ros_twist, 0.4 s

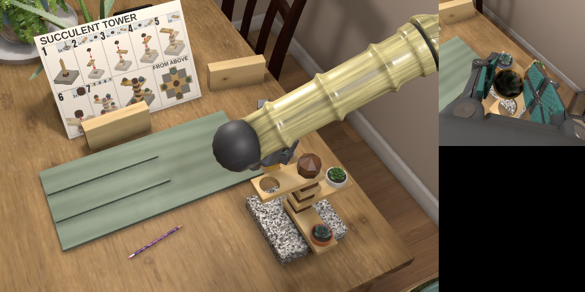R 630 -137 318, 37 -62 -69, -87 -50 -1, 51. Camera 94 272 1123, 56 -29 -78, -43 -90 2

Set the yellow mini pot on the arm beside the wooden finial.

twist: {linear: {x: -0.070, y: 0.044, z: -0.035}, angular: {x: 0.02, y: 0.00, z: -0.02}}
gripper: {position: 0.041}
